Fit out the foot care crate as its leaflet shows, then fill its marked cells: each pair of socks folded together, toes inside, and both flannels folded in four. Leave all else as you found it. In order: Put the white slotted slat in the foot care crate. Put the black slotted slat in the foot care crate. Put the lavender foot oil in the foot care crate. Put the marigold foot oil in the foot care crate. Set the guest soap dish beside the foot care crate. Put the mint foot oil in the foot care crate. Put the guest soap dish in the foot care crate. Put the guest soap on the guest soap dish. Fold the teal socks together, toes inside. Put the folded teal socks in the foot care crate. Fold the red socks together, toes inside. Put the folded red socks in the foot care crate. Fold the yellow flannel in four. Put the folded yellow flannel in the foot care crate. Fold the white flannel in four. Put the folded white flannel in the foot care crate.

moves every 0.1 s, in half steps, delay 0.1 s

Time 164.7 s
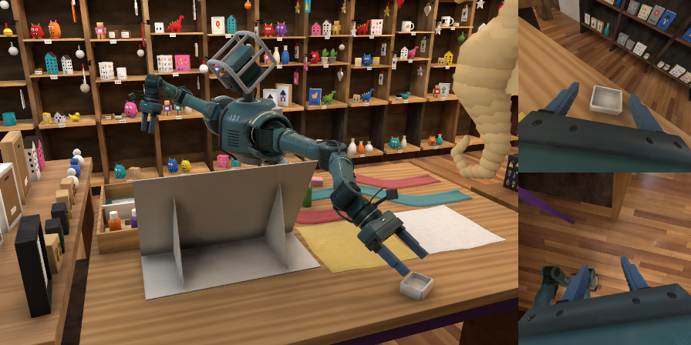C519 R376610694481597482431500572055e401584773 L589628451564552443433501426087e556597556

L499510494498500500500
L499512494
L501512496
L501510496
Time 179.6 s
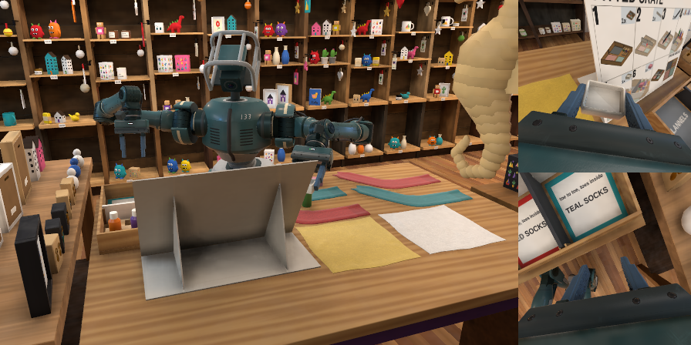C519 R390610599503597474401500488055e342583666 L530603510468552421407500538064e590591612

L452500487500510500500 B503497523
L450500487500510500500e476488475 B502497524
L448500488500510500500e476490475 B502497524
L448496488498510500500 B502497524
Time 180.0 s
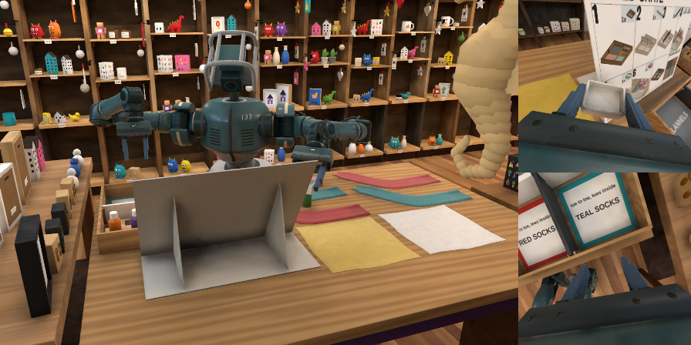C519 R394610592505597474402500481055e342583656 L530603509468552421408501538064e588589614

L448500488500508502500 B503497525
L448500488500510502500 B503497525
L445498486500510500500 B503497525
L443500486500510500500 B502497525
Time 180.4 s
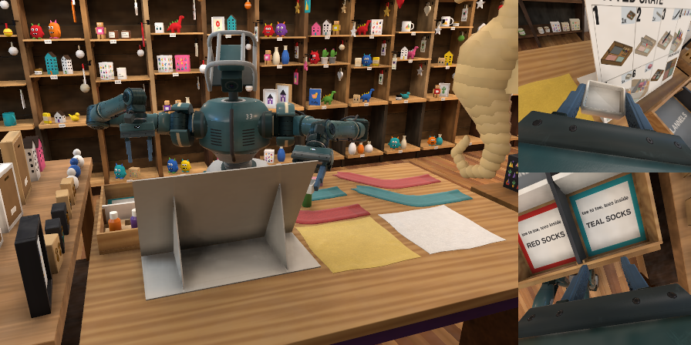C519 R399610586506597475403500475055e343583648 L530603509467552421408500538064e587589615

L443500486500510500500 B502496526
L446500488498510500500 B503496526
L445498486498510500500 B503496526
L445500486500510500500 B503497526
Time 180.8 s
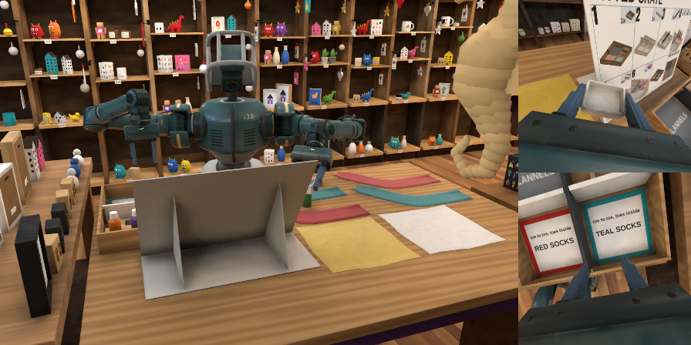C519 R406610579508597475406500466055e344583635 L530603509468551420407500538064e584590616

L443500486500512500500 B502497526
L444500488500510500500 B502497526
L444500488500510500500e470494472 B503496526
L443498486500510500500e470494474 B503496526
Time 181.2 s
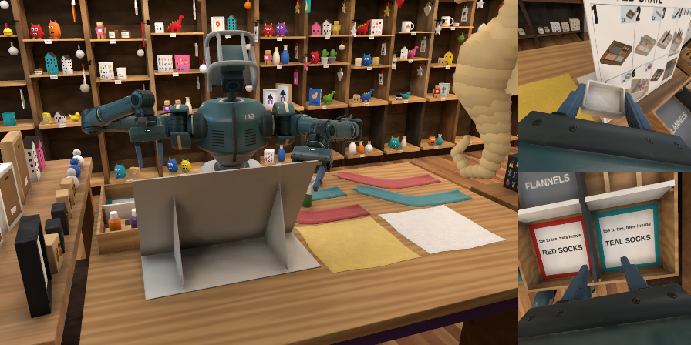C519 R413610573510597476409500459055e347583624 L530603509468551421407500538064e581589618

L445498486500510500500e470494474 B503497525
L446498488500510500500 B502497525
L448498488498510500500 B502497525
L445500486500510500500 B502496525
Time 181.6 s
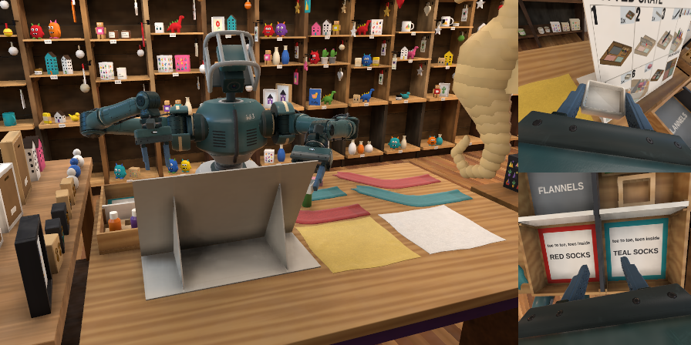C519 R419610568512597477412500452055e350583614 L530603509468551421407500538064e578589620

L448500488500510500500 B503497525
L448500488500510500500 B503497525
L450500487500510500500 B503497524
L450498487500510500500 B502497523
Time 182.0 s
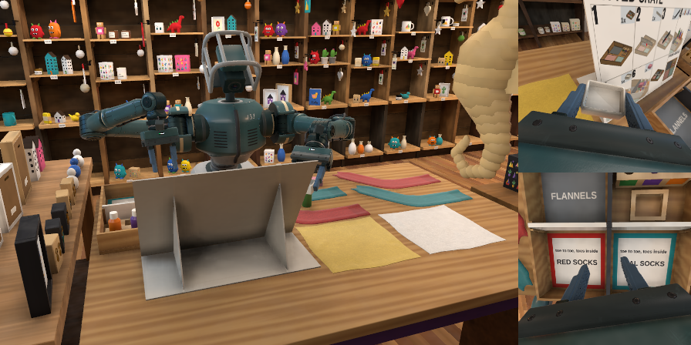C519 R427610563514597478416500446055e354583604 L530603509468552421407500538064e575589621

L450498487498510500500 B502497523
L452498489498508500500 B502497522
L452500489500508500500 B502497522
L454500489500508500500 B502497521
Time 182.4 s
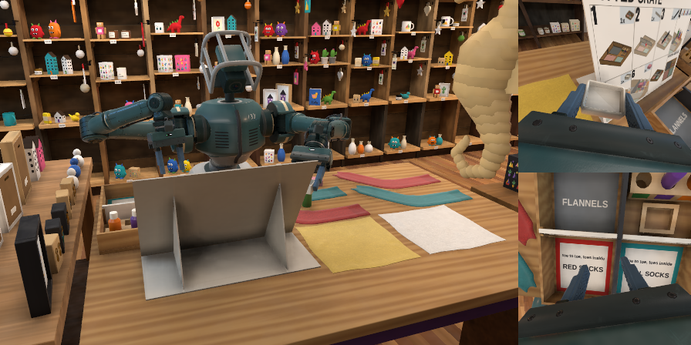C519 R432610559515597479419500441055e357583597 L530603509468551420407500538064e573589622

L458500490500508500500 B502497521
L458500490500508500500 B502497520
L458498490500508500500 B502497519
L460498490500508500500 B502498519
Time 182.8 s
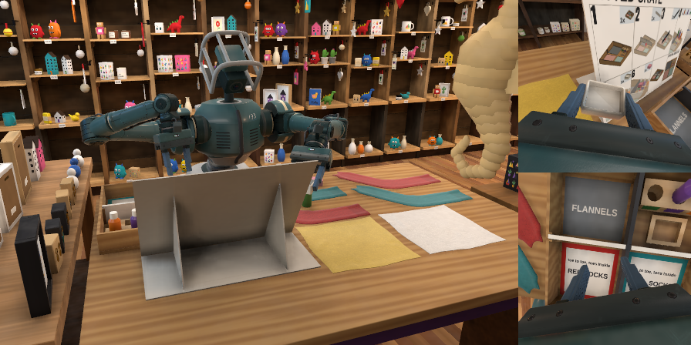C519 R438610556516597480423500437055e361583589 L530603509468552421407500538064e570590623

L462500489500508500500 B502498518
L464500491500506500500 B502498517
L464500491500506500500 B502497516
L466498491500506500500 B502498516
